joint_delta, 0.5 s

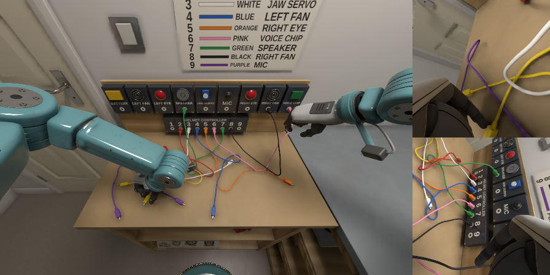R joints 100 75 -79 129 74 -60 -5, 491 -272 197, 34 -24 -91, 57 82 0, 11, tips 16 28 124, 15 66 125, 6 43 74. L joints 104 21 -120 120 80 -105 153, 367 194 16, -29 18 -94, -53 -85 0, 11, tips 15 -28 125, 15 -66 126, 6 -41 72. Torso joints 238. Base. Head 0 46. Camera 178 0 493, 70 0 -72, 0 -100 0

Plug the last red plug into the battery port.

R499500499500499501500499t500500500i500500500m500500500 L529497494510524509501501t500500500i500500499m500499501 T501 E501500
